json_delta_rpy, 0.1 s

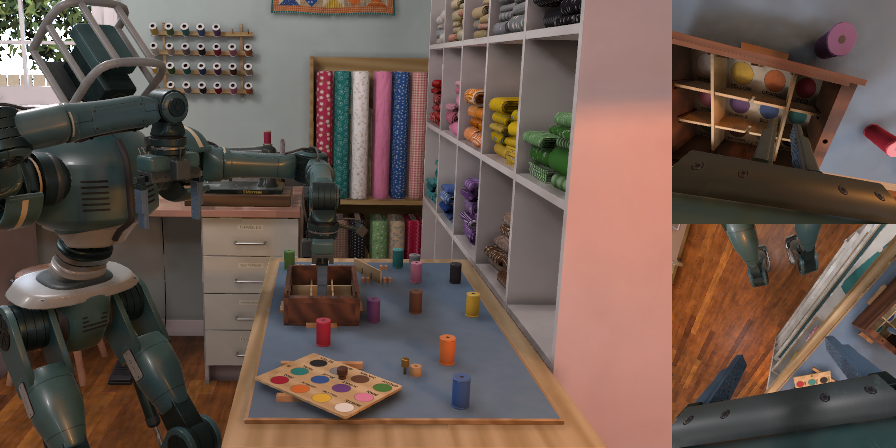R 350 -39 267, 0 0 -100, 0 100 0, 110. L 447 285 69, 0 -1 -100, 67 -74 1, 20. Base. Camera 1464 -849 560, -64 74 -22, 75 66 1

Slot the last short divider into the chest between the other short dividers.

{"left": {"position": {"x": -4.8, "y": 12.8, "z": 9.6}, "rotation": {"roll": 0.0, "pitch": 0.0, "yaw": -2.9}}}
